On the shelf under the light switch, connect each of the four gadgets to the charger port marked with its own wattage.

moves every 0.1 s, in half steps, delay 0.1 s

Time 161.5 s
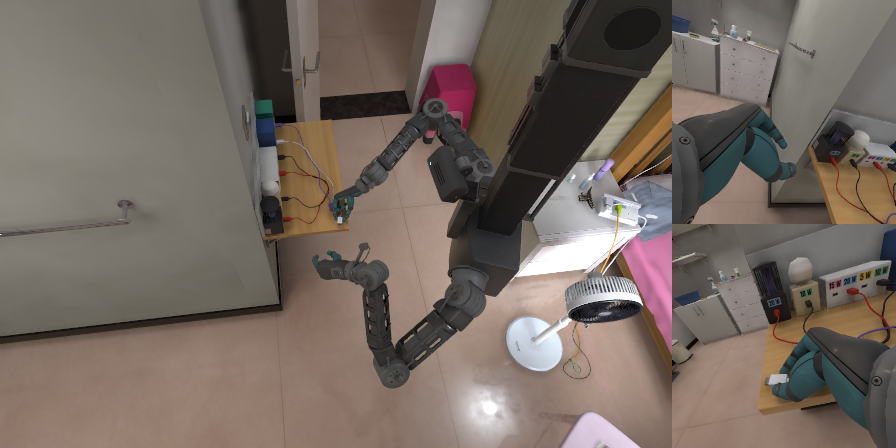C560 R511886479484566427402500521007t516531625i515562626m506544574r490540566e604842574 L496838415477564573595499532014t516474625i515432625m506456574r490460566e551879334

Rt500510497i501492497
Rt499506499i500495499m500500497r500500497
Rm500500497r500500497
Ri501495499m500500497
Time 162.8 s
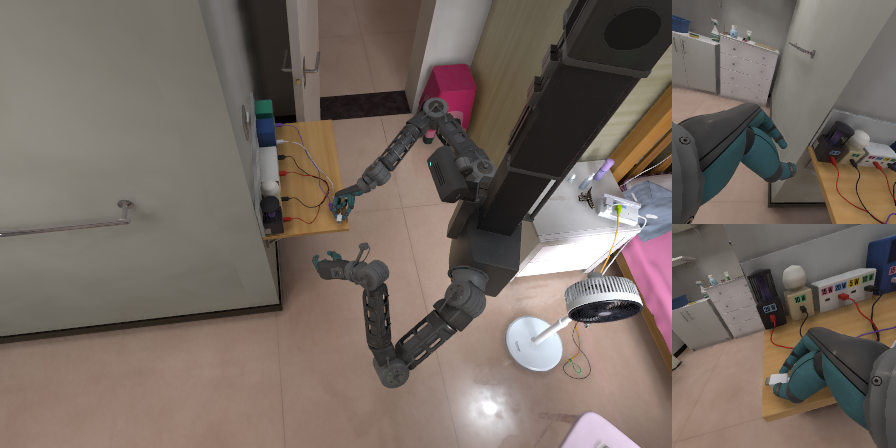C560 R510881480476566429405500532006t515532624i516562626m507544566r490542559e604841574 L496838415477564573595498532014t516474625i515432625m506456574r490460566e551879334

R475480504500540500500
R473484506500540500500
R473484506500540500500t501506498i500493498e456496475
R472486508500540500500i500494499r500500501e453488470
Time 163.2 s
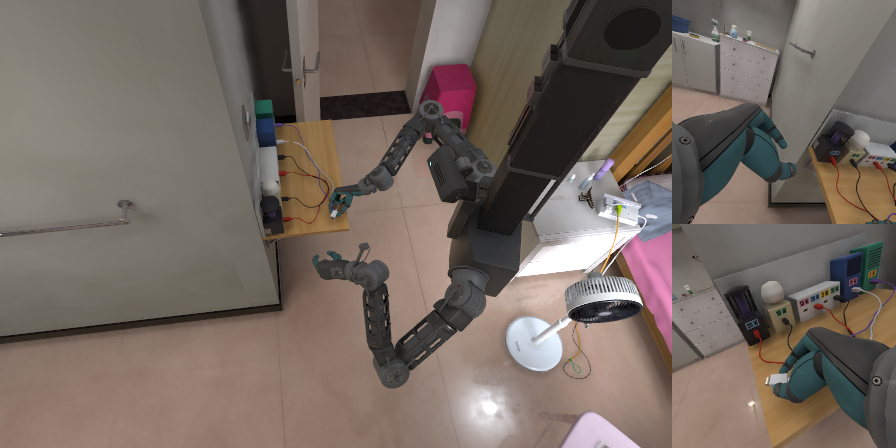C560 R505877481458567438417501556006t515532624i516562626m507544566r490542559e597842571 L496838415477564573595499532014t516474625i515432625m506456574r490460566e551879334

R472486508500542500500t502505499i501494498
R472488509500542500500t501505499
R468486513500540500500
R464490520500540500500
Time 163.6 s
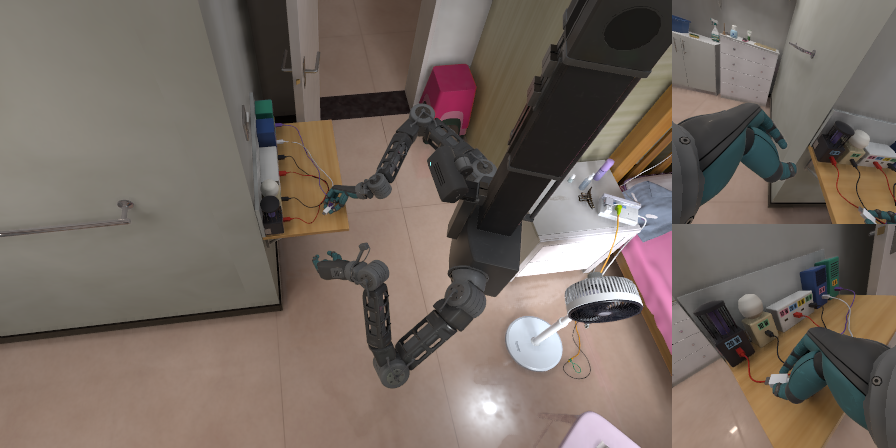C560 R499875483444567450434501575006t516532624i515561626m507544566r490542560e588840564 L496838415477564573595499532014t516474625i515432625m506456574r490460566e551879334

R461492527502540501500
R456494536502540501500e462494462
R450498549500538500500e469492466
R442504565500538500500e480496478
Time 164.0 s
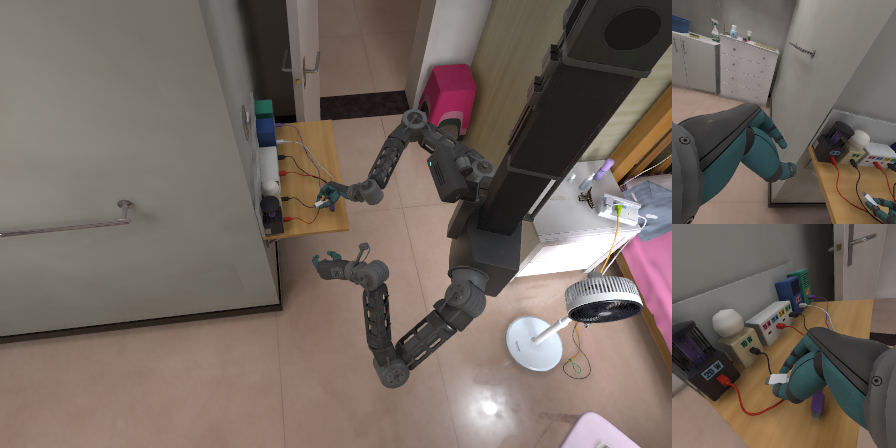C560 R490873489432567470461501592006t516531624i516561625m507544566r490542560e579840557 L496838415477564573595498532014t516474625i515432625m506456574r490460566e551879334

R438510578500534500500e485502482
R437512587501530498500
R438512585500526500500
R439510576500522500500t501507498r500500499
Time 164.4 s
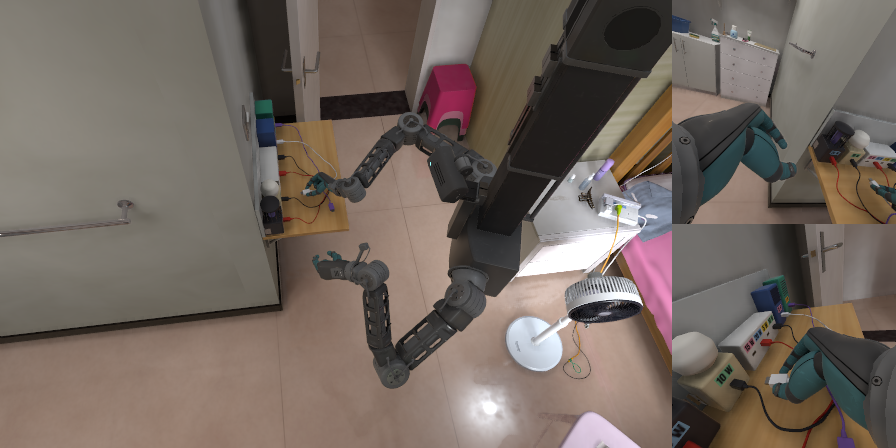C560 R477874505427567487484501599006t516531624i516561625m507544566r490542560e576840553 L496838415477564573595499532014t516474625i515432625m506456574r490460566e551879334

R441510556500518500500t501509498i501493498m500500499
R446508530500510500500t501510498i501492498m500501498r500501498e475504468
R456506511t500510497i501490497r500501498e478500472
R468504500t500509498i501491498m500501498e484498478
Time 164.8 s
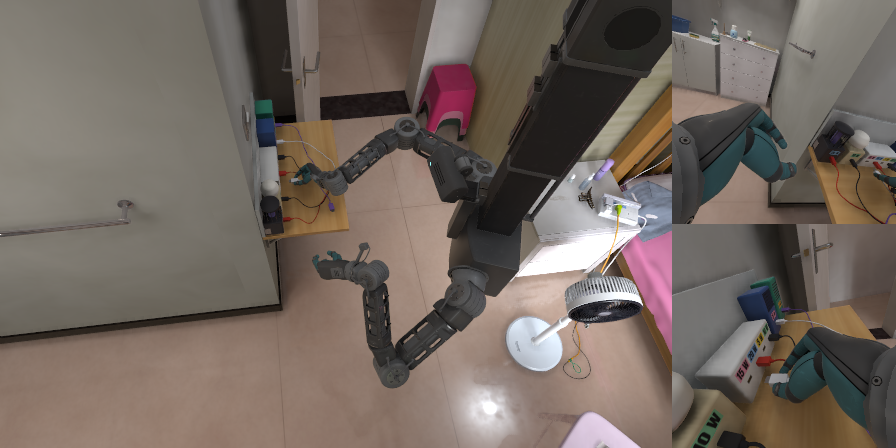C560 R465876517426567497497501600006t516532624i516561625m507544565r490542558e572842548 L496838415477564573595498532014t516474625i515432625m506456574r490460566e551879334

R482504498t500505499i501494499m500500499
Rm500499501r500499501
Rm500499502
R500500500500502500500r500499502
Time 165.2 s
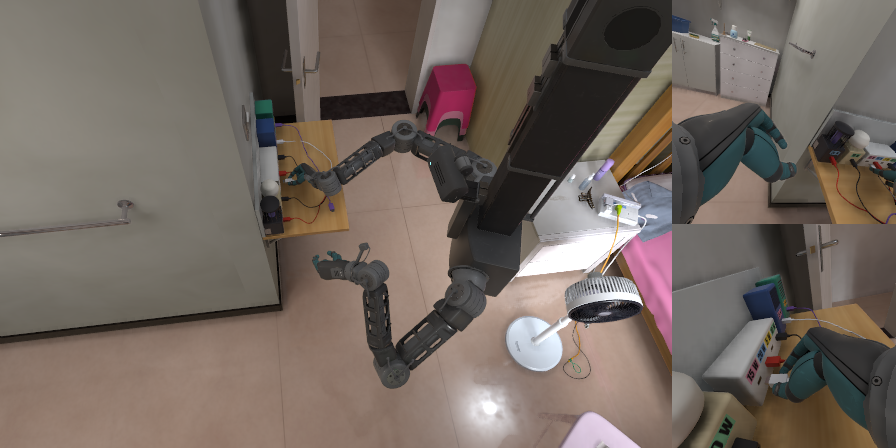C560 R461877517426567497497501600007t516532625i516561626m507545564r490543557e570842545 L496838415477564573595499532014t516474625i515432625m506456574r490460566e552879334

hold
hold
hold
R496498499499498502500
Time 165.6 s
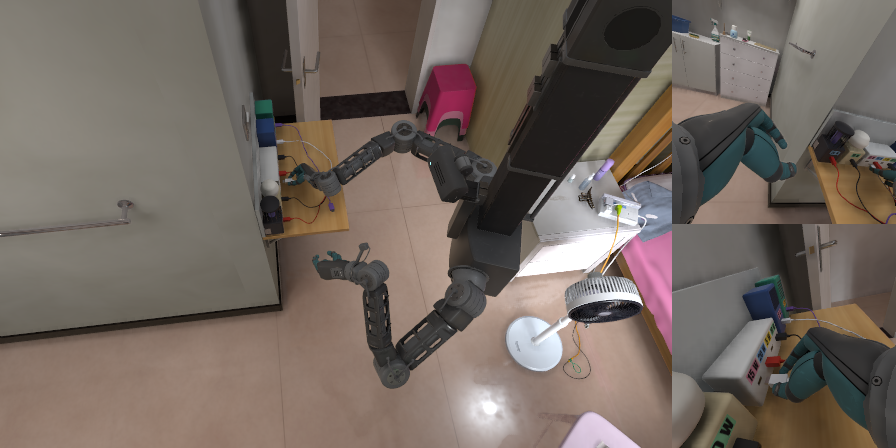C560 R461877517426567497498501600006t516532625i516562626m507544566r490542559e570842545 L496838415477564573595499532014t516474625i515432625m506456574r490460566e551879334

R492496497497496501500
R490496499
R489500501
R492502499
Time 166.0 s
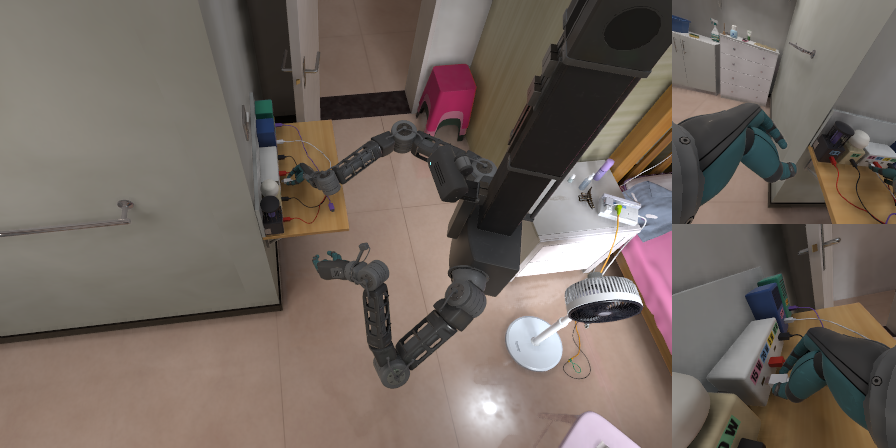C560 R459876517426567495496502600006t516532625i516562626m507544566r490542559e570842545 L496838415477564573595498532014t516474625i515432625m506456574r490460566e551879334

R493504502
R495504503
R495506503
hold
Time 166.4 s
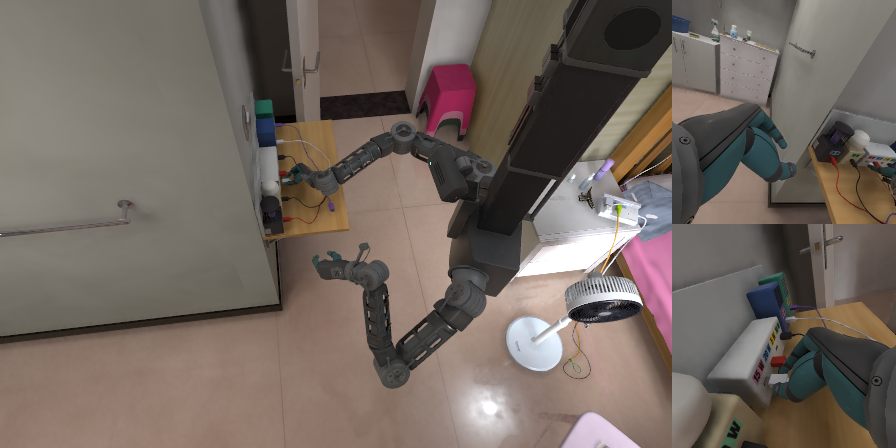C560 R458877517426567495496502600006t516532625i516562626m507544566r490542559e569842544 L496838415477564573595498532014t516474625i515432625m506456574r490460566e551879334

hold
hold
R497502501
R496504501
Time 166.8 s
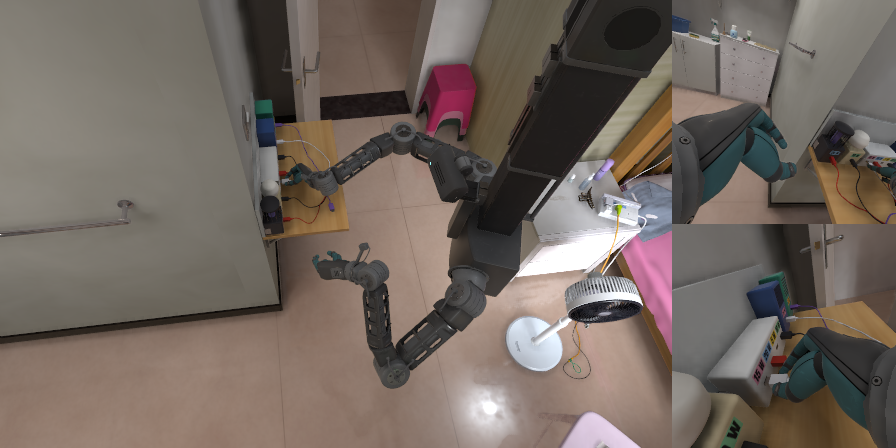C560 R457877517426567495496502600006t516532625i516562626m507544566r490542559e569843543 L496838415477564573595499532014t516474625i515432625m506456574r490460566e551879334

hold
hold
hold
R496500501
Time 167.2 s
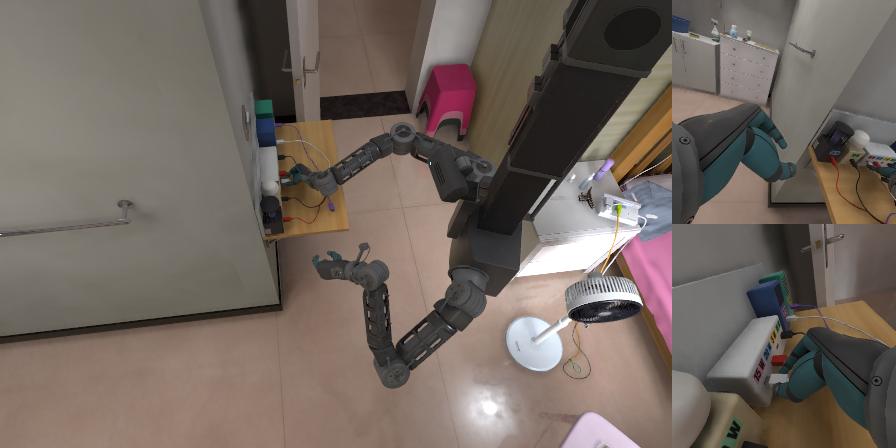C560 R457878517426567495496502600006t516532625i516562626m507544566r490542559e569843543 L496838415477564573595498532014t516474625i515432625m506456574r490460566e551879334

R494500498
R494500498
Rt501506498m500500501
Rt501507498i501493498
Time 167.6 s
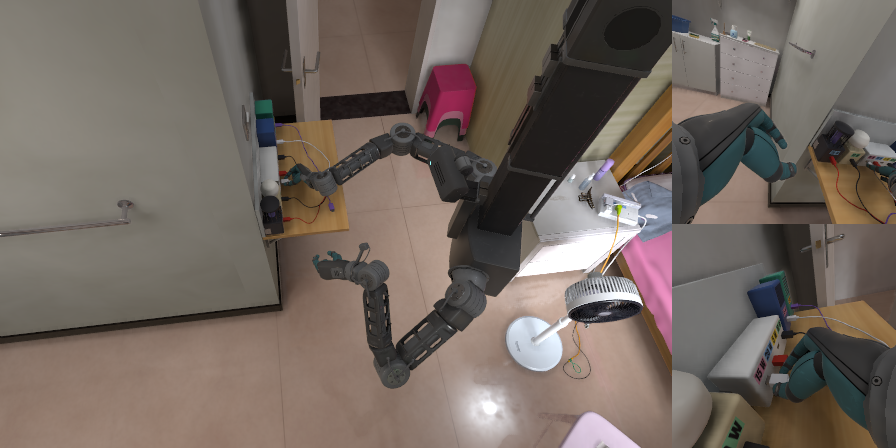C560 R456878517426567495496502600006t516532625i516562626m507544566r490542559e568843543 L496838415477564573595498532014t516474625i515432625m506456574r490460566e551879334

Rt501508497i501491497m500500499r500501499
Rt502511497i502489496m500501498r500501498
Rt502514496i502487495
Rt502515496i502486496m500501498r500500498
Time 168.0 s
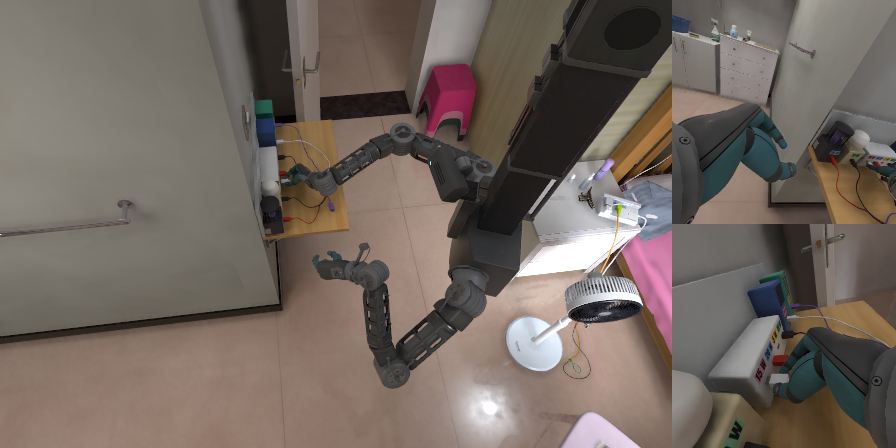C560 R456878517426567495496502600006t516532624i516561625m507545565r490543558e568843543 L496838415477564573595498532014t516474625i515432625m506456574r490460566e551879334

Ri502486496
hold
hold
R494498498
R491498497
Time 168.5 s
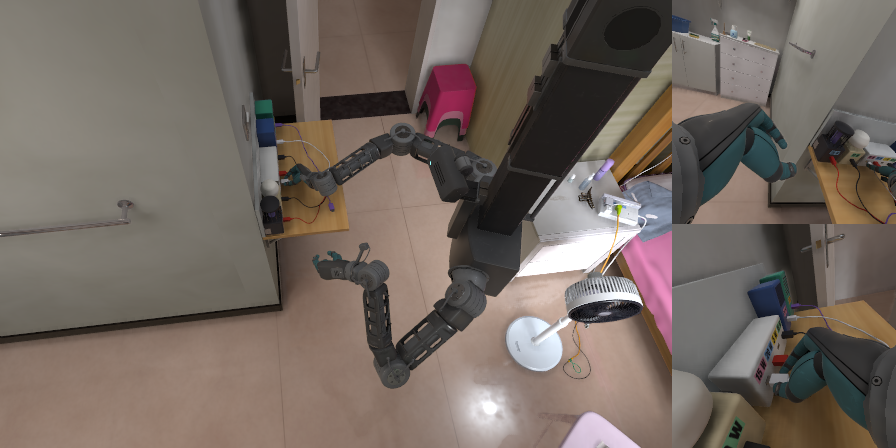C560 R456878517426567495496502600006t516533624i515561626m507545563r490542556e568843543 L496838415477564573595498532014t516474625i515432625m506456574r490460566e551879334

R487498496
R486498497
R489498496
hold
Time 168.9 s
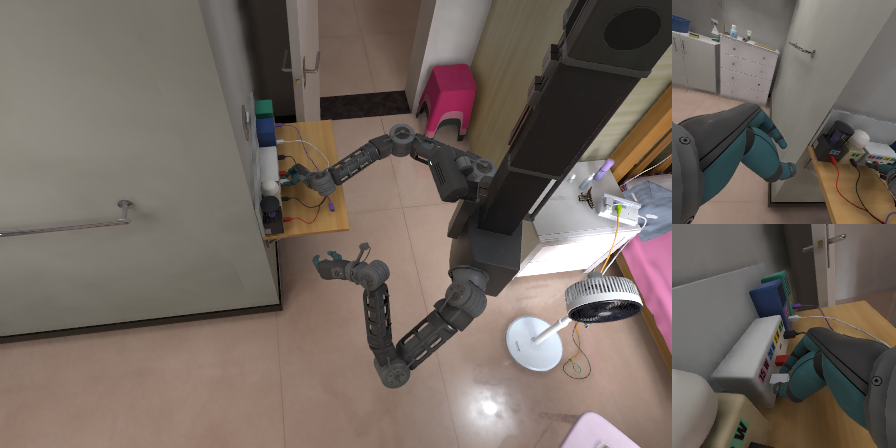C560 R455878517426567496496502600006t515533624i515561626m507545563r490542556e568843541 L497838415477564573595498532014t516474625i515432625m506456574r490460566e551879334

hold
hold
R498500499
R500500500
hold
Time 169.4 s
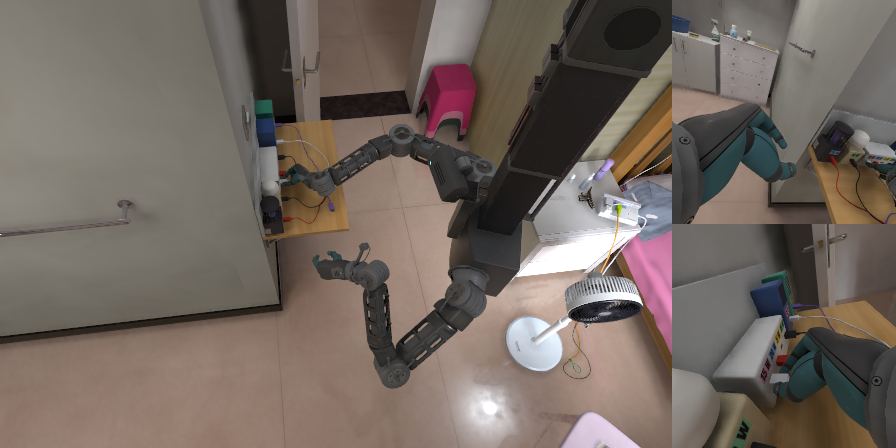C560 R455878517426567496496502600005t516533624i515561626m507545563r490542556e567843541 L496838415477564573595498532014t516474625i515432625m506456574r490460566e551879334

hold
R502500501t502507498i501492497m500500499r499501499
Rt502506499i501493498m500499500r499500500
R502500501t501506498m500499501r500500501
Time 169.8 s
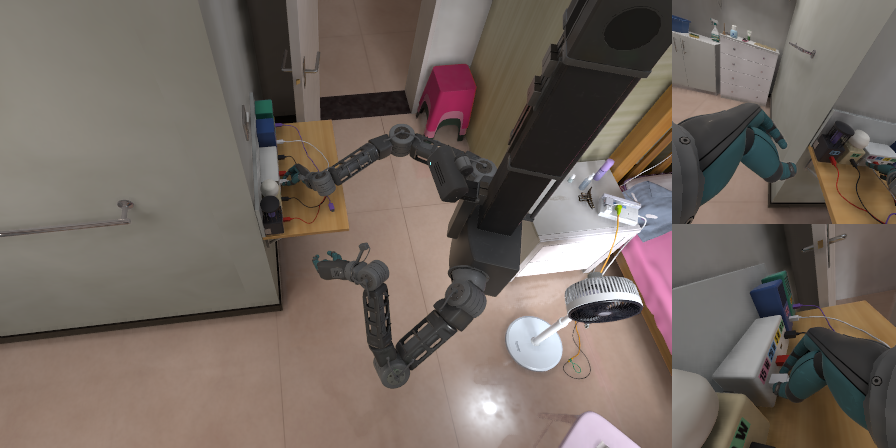C560 R455878517426567495496502600006t516532625i515561626m507545563r490543556e568843541 L496838415477564573595499532014t516474625i515432625m506456574r490460566e552879334

R502500501m500499502
Ri501493498r500500501
Rt501507498
Rt501505499i501495499
Rt500502500i500498500
Rt500499500i500501500
Rt500497500i500503500
Rt500495500i500505500
hold
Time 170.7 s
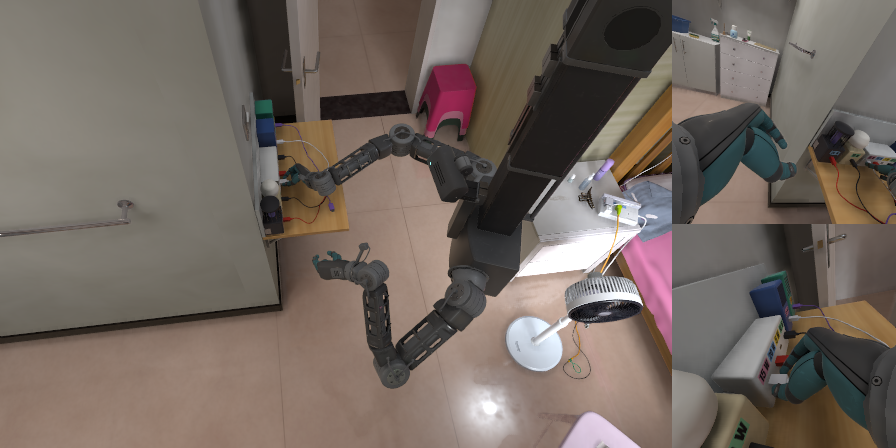C560 R455878517426567495496502600010t517529625i516564626m507544565r489543557e568843542 L496838415477564573595499532014t516474625i515432625m506456574r490460566e551879334

Rt499498500m500499503r500499503
Rm500499505r501498506
Rm500500504r501498506
Rm500500502r500499505
